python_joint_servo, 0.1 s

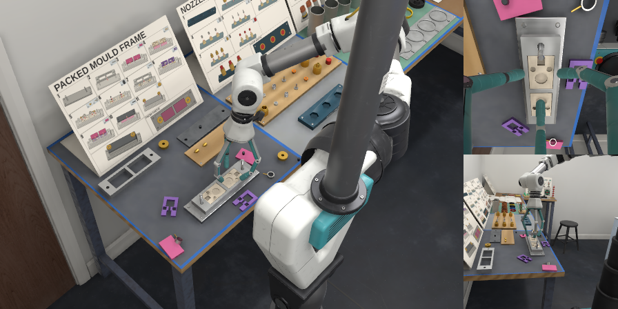R joints 79 62 -111 105 -94 54 72, 412 -219 856, 0 21 -98, -86 49 11, 54, tips 0 -33 199, 29 17 199, -28 16 199. Torso joints 468. Base. Camera -283 517 2182, 43 -46 -78, -72 -69 1
arm.servo_j([1.378, 1.087, -1.933, 1.829, -1.648, 0.937, 1.258])
arm.gripper.move(0.054)
arm.move_thumb(0.000, -0.033, 0.199)
arm.move_index(0.029, 0.017, 0.199)
arm.move_middle(-0.028, 0.016, 0.199)
torso.move(0.468)
base.move(0.000, 0.000, 0.000)

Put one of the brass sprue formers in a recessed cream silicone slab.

arm.servo_j([1.397, 1.088, -1.927, 1.833, -1.633, 0.967, 1.204])
